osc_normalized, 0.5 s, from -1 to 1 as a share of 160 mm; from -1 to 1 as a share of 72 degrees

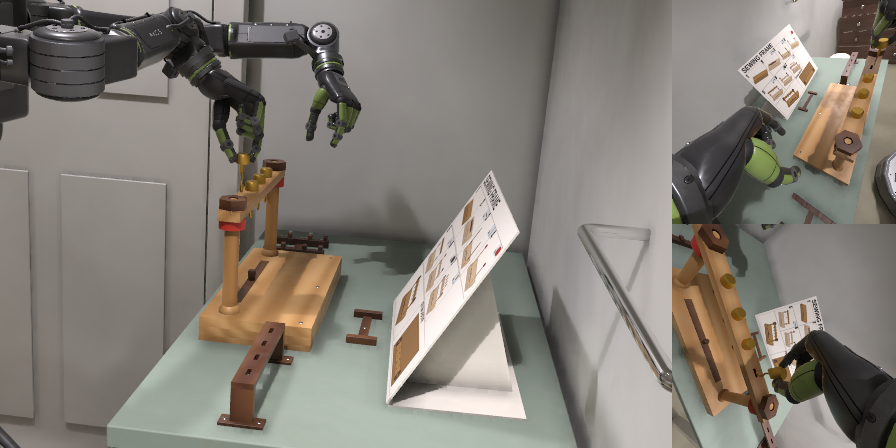R 523 36 283, 21 -34 -92, 85 53 0, 8, tips 15 30 124, 15 62 126, 7 45 63, -10 43 56, -22 42 51. L 601 362 269, -21 -26 -94, -78 63 0, 37, tips 15 -11 124, 15 -82 125, 6 -44 74, -10 -40 66, -21 -39 59. Base. Camera 867 -1336 547, -13 96 -25, 99 15 7

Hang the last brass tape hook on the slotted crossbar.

[0.021, -0.010, -0.045, 0.010, 0.006, 0.000, 1.00, 0.000, 0.000, 0.000, 0.000, 0.000, 0.000, 0.000, 0.000, 0.000, 0.000, 0.000, 0.000, 0.000, 0.000, 0.000, 0.000, 0.000, 0.000, 0.000, 0.000, 0.000, 0.24, 0.000, 0.000, 0.000, 0.000, 0.000, 0.000, 0.000, 0.000, 0.000, 0.000, 0.000, 0.000, 0.000, 0.000, 0.000, 0.000, 0.000, 0.000]
